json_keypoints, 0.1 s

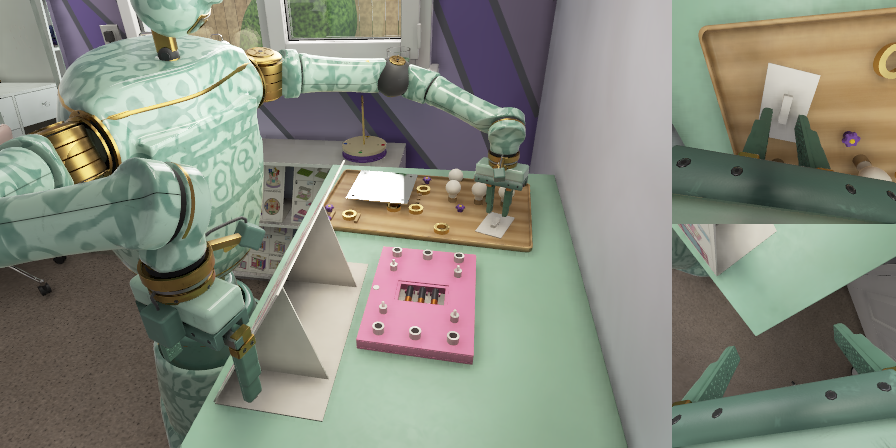R 508 -369 282, 0 1 -100, 100 3 0, 110. L 583 470 52, 2 -2 -100, -100 3 -2, 28. Base. Camera 854 -590 700, -49 68 -54, 84 55 -7
{"right": {"points": [508.1, -369.9, 401.7, 443.5, -371.2, 281.5, 573.5, -367.1, 281.9]}, "left": {"points": [580.7, 472.5, 171.8, 559.2, 471.0, 51.4, 606.8, 469.8, 52.3]}, "base": [0.0, 0.0, 0.000]}

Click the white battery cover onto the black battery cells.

{"right": {"points": [508.3, -369.8, 401.6, 443.7, -371.1, 281.4, 573.6, -367.0, 281.8]}, "left": {"points": [579.8, 472.2, 154.1, 558.3, 470.7, 33.7, 606.0, 469.5, 34.6]}}
